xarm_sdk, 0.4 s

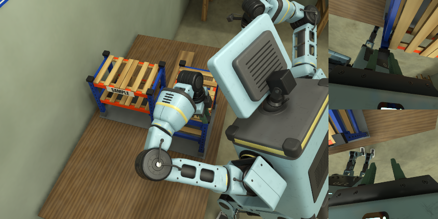R 380 -299 367, 0 0 -100, 36 -93 0, 41. L 315 116 337, -32 -12 -94, 35 -94 0, 28. Base. Camera 71 638 1198, 38 -43 -82, -79 -61 -4
right.set_servo_cartesian([380.2, -299.0, 366.9, 179.9, 0.2, 20.9])
right.set_gripper_position(315)
left.set_servo_cartesian([315.0, 115.6, 337.0, -179.8, 20.2, 20.8])
left.set_gripper_position(215)
base.move(0.0, 0.0, 0.0)

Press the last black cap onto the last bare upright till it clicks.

right.set_servo_cartesian([380.1, -299.3, 366.8, 179.9, 0.2, 20.9])
left.set_servo_cartesian([315.6, 114.8, 328.8, -179.8, 20.2, 20.3])
left.set_gripper_position(0)
